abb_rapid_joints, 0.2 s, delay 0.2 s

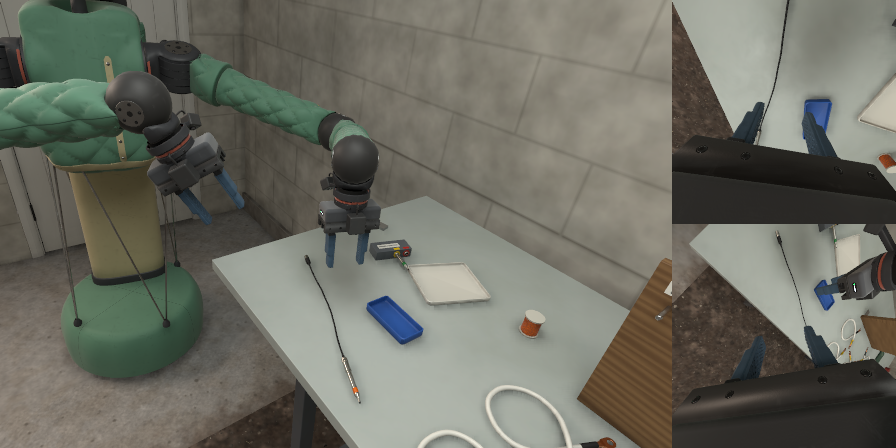R joints 90 14 -77 81 -86 71 -96, 869 205 248, 12 51 -85, 27 81 52, 55. L joints 72 49 -59 82 73 -100 20, 916 436 124, 9 -2 -100, 12 99 -1, 54. Torso joints 568. Camera 1514 80 616, -75 41 -51, 42 90 10
T_ROB_R: MoveAbsJ [90.3,14.0,-77.4,80.7,-86.5,71.2,-96.3], vmax, fine, tool0;
T_ROB_R: g_MoveTo 55.0;
T_ROB_L: MoveAbsJ [72.2,48.8,-58.7,81.5,73.4,-99.7,20.3], vmax, fine, tool0;
T_ROB_L: g_MoveTo 54.0;
Set_torso [567.9];

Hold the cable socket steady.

T_ROB_R: MoveAbsJ [88.6,10.0,-76.0,73.3,-87.5,65.7,-97.2], vmax, fine, tool0;
T_ROB_R: g_MoveTo 46.0;
T_ROB_L: MoveAbsJ [74.5,39.3,-61.5,66.9,69.2,-94.4,14.0], vmax, fine, tool0;
T_ROB_L: g_MoveTo 45.0;
